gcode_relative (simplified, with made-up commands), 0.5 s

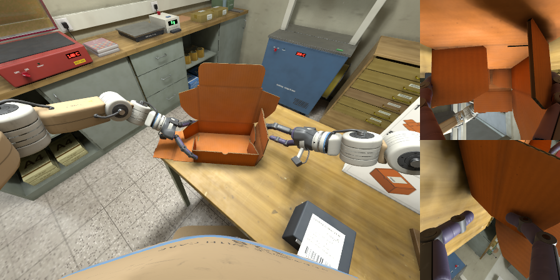R 445 -219 957, 64 57 -52, 6 64 77, 46, tips 0 -32 146, 0 31 147. L 454 44 906, -7 -85 -53, 100 -9 0, 126, tips 0 84 139, 0 -81 141. Base. Head 0 52. Camera 98 -1 1360, 62 0 -79, 0 -100 0

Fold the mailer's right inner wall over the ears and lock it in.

T1 G91 G1 X3.3 Y33.3 Z-2.9 A-4.6 B-1.1 C-1.5 S47.8
T1 M100 (index) 0.0 1.1 -0.7
T2 G91 G1 X-0.4 Y-0.6 Z0.2
